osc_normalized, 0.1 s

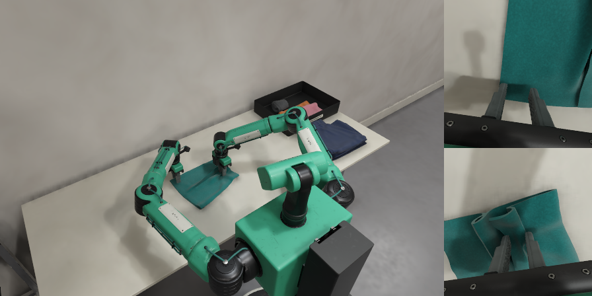R 652 -132 877, -1 0 -100, -100 1 1, 23. L 751 88 883, 0 0 -100, -100 1 0, 34. Base. Camera -321 503 2039, 63 -42 -65, -57 -82 -3

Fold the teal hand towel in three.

[0.072, -0.018, 0.006, 0.001, 0.006, 0.000, 0.51, 0.000, 0.000, 0.000, 0.000, 0.000, 0.000, 0.38, 0.000, 0.000, 0.000]
